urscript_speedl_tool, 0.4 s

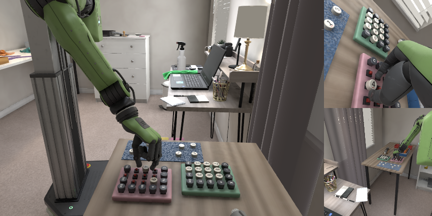R -44 391 544, -7 97 -25, 93 -3 -37, 13, tips 15 27 124, 15 67 126, 7 43 71, -10 40 65. Base. Camera 434, 0 37 93, 100 -1 0

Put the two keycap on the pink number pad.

speedl(in_tool([0.057, 0.013, -0.044, -0.12, -0.21, -0.41]), a=5)
rq_move(213)
set_thumb([0.000, -0.004, 0.001])
set_index([-0.002, 0.006, 0.000])
set_middle([-0.001, 0.001, 0.006])
set_ring([0.000, 0.000, 0.000])
set_base([0.000, 0.000, 0.000])
